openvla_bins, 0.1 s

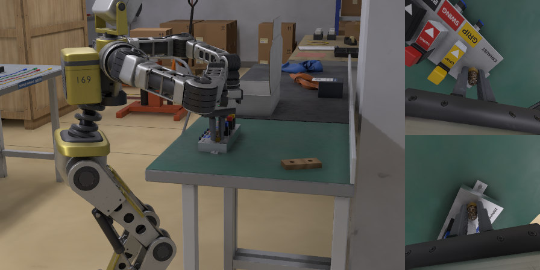R 48 4 1801, 1 96 27, -90 13 -42, 18. L 97 -51 1995, 1 96 27, -27 -26 93, 18. Base. Camera 1340, -1 -96 -27

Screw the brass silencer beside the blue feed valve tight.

128 128 128 128 129 128 67 128 128 128 128 128 128 67 128 128 128
